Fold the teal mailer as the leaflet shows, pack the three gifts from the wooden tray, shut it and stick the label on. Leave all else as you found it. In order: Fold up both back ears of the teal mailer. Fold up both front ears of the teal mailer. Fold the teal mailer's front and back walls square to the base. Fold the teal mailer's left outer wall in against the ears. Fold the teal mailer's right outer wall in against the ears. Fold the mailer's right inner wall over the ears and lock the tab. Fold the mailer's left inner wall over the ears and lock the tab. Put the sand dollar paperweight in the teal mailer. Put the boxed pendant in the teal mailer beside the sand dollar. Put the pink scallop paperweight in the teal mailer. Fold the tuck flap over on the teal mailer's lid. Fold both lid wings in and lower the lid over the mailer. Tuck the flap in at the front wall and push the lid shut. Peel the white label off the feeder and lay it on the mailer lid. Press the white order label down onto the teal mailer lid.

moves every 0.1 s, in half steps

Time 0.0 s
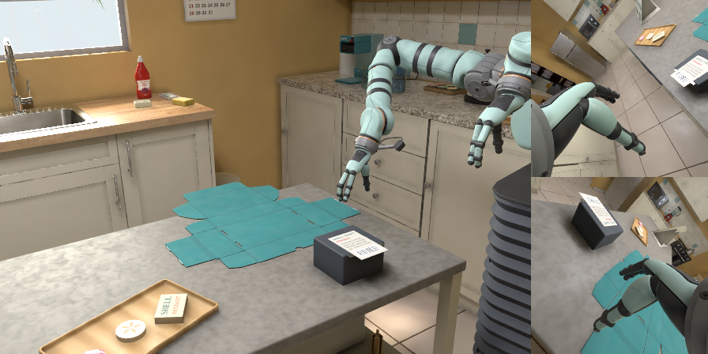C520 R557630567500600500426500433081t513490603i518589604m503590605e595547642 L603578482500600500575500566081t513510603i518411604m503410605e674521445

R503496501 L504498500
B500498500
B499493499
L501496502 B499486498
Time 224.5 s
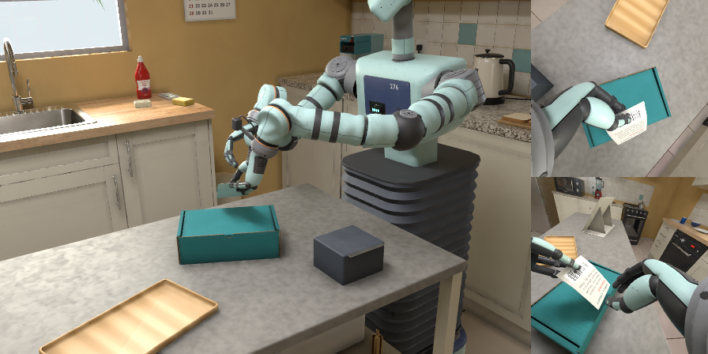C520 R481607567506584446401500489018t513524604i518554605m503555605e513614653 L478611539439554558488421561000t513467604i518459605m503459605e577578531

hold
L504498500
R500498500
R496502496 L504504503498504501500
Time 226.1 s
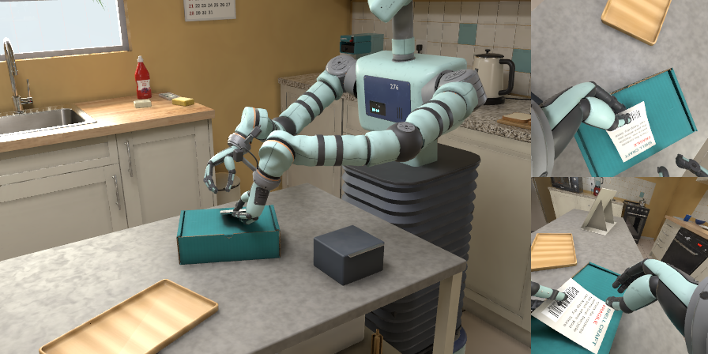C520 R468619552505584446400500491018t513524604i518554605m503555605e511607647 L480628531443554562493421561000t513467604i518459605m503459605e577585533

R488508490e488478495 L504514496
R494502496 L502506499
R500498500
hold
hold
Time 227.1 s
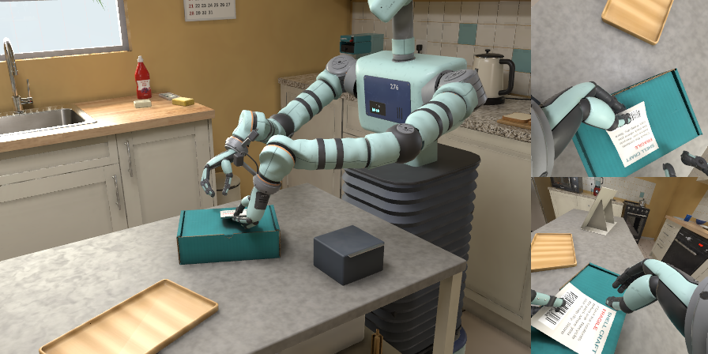C520 R467620551505584446400500491018t513524604i518554605m503555605e510604646 L480629531443554562493422562000t513467604i518459605m503459605e577586534

hold
Lt501486494i498509496m501503499
hold
R515504503
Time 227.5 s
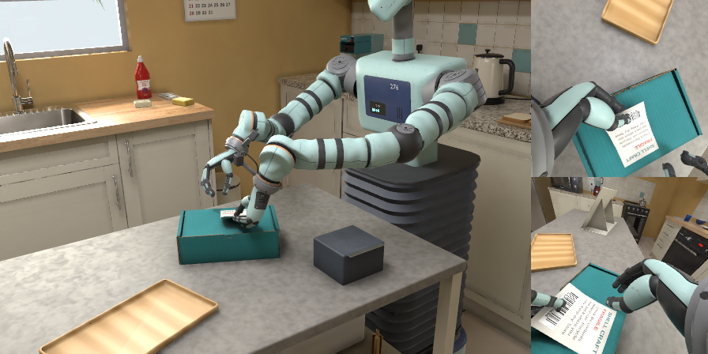C520 R467620551505584446400500491018t513524604i518554605m503555605e510604646 L480629531443554562493422562000t512467604i517459605m504459605e577586534

R538514503
R552524505e503518514
R553530507e502518517 Li501508497
R544530507e510520511
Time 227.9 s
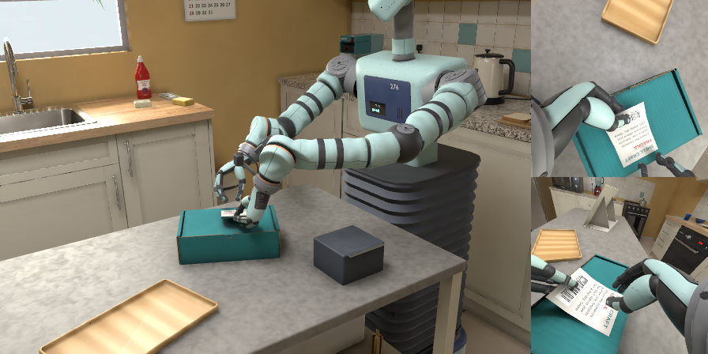C520 R476626551505584446400500491018t513524604i518554605m503555605e511609649 L480629531443554562493422562000t512467604i517459605m504458605e577586534

R531526504
R520522503
R508516503
R501510502 Lt501493498i499504498m500502499
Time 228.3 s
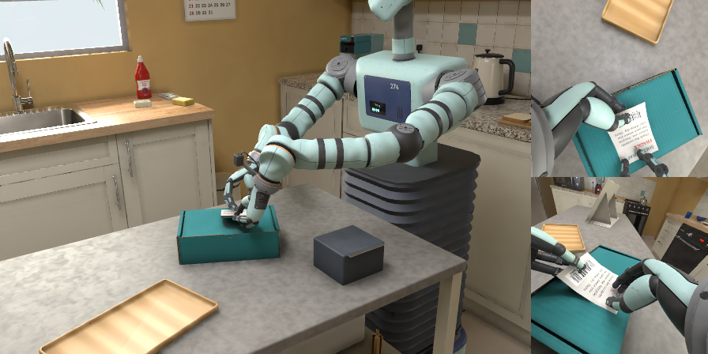C520 R481631552505584446400500491017t513524604i518554605m503554605e513612650 L480629531443554562493421562000t513467604i519459605m504458605e577586534

Lt501500500i499500500m500501500
Lt500501500i500499500m500499500
Rm500501501 Lt500501500i500498500m500498500
Lt500502500i500498500m500497500
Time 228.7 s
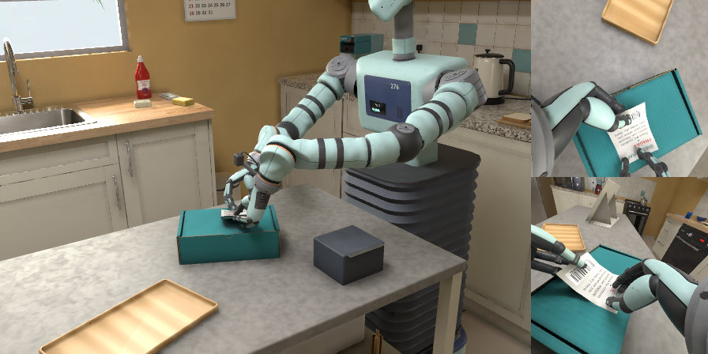C520 R481631552505584446400500491017t513524604i518554605m504554604e514612650 L480629531443554562493422562000t513469605i518459605m504457606e577586534

Rm500501502 Lt500502500i501493502m500497500
Lt500507500i501485501m500491500
Li500488499
Rm499502502 Lt500503500i500486497
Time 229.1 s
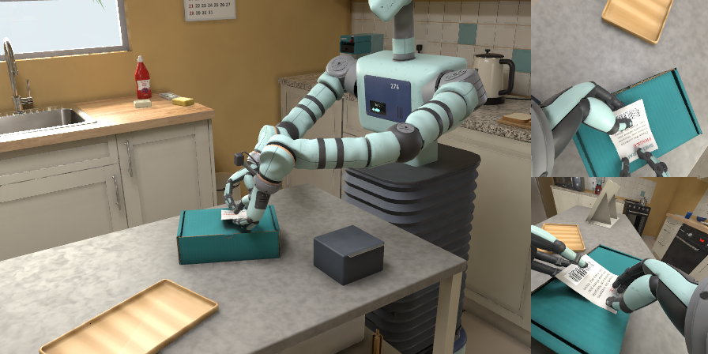C520 R481631552505584446400499491017t513524604i518554605m504554605e513612650 L480629531443554562493421562012t513475605i518450606m504450605e577586534

Lt500499500i499490497
L504496498500500500500i499492498
Li500499500
Li500505502
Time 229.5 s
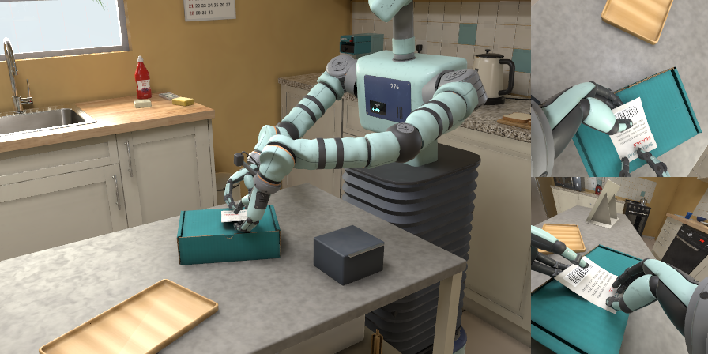C520 R481631552505584446400499491017t513524604i518554605m504553605e513612650 L480629531443554563493421561018t513474605i517440603m504448606e577586534

Rm499503501 Li500507502
hold
Rm499504501 L503496496
L504494487
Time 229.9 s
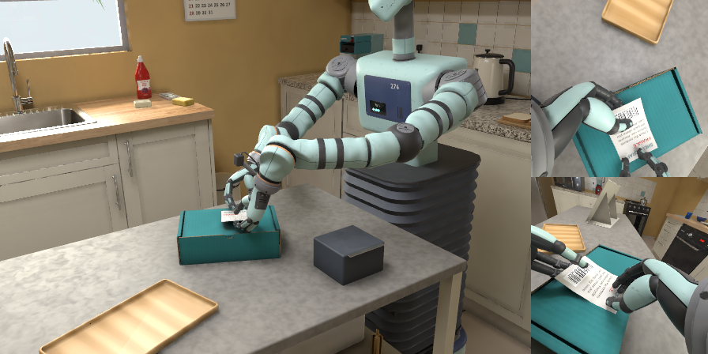C520 R481631551505584446400499491017t513524604i518554605m503554605e513612650 L480629530443554562493421561014t513474605i517447605m504448606e577586534

Rm499504502 L508490480
L516486478503500501500
L528486484505502502500
L538486492507502501500
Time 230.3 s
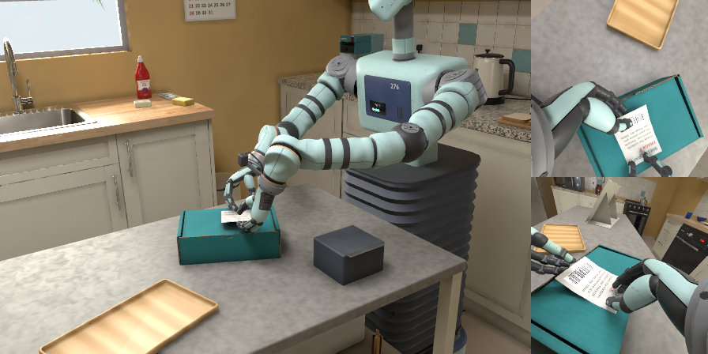C520 R481631551505584445400500490017t513524604i518554605m503554605e513612650 L483627526443552564494420560014t513474605i517447605m504448606e580586531

L547490499507500501500
L550496506507500501500
L546502510
Rm499504502 L538510512
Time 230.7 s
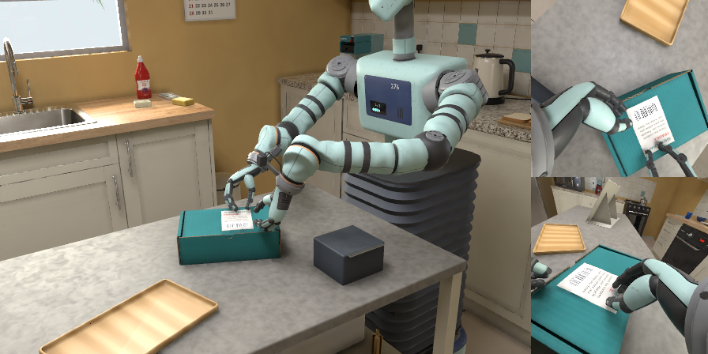C520 R481631551505584446400499491017t513524604i518554605m503554605e513612650 L493627526443549566494418557014t513474605i517447605m504448606e591589524

L525514510502502499500
L514514506
R501504497 L507510505
R501502488m500504502 Lm499498500
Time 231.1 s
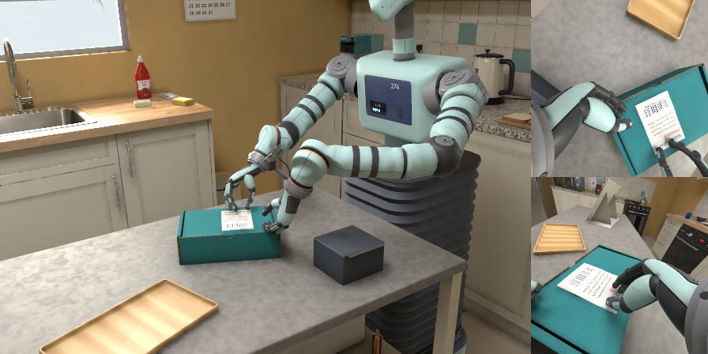C520 R481631551505584446400499491017t513524604i518554605m503554605e514612650 L497629527443549566495417556012t513474605i517447605m504451604e595591522

R503502476 Lm499496501
R503502467 Lm499494502
R503500462 Lm499493502
R504500460m500504502 Lm499492502
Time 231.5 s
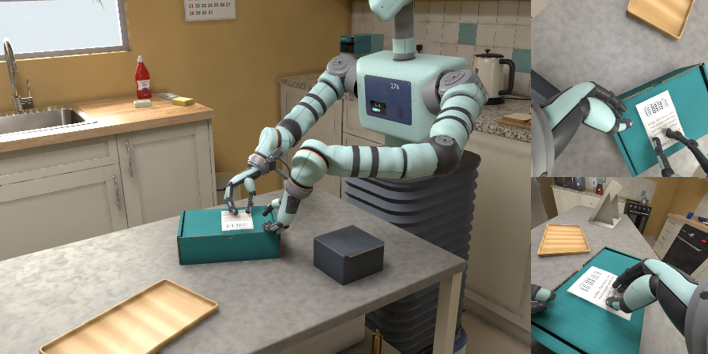C520 R481631545505584446400500491018t513524604i518554605m503555606e515608643 L497629527443549566495418556012t513474605i517447605m504452604e595591522

R504500460
R506500459 Lm498491503
R506502459 Lm498491503
R504500460m500502501 Lm498490503
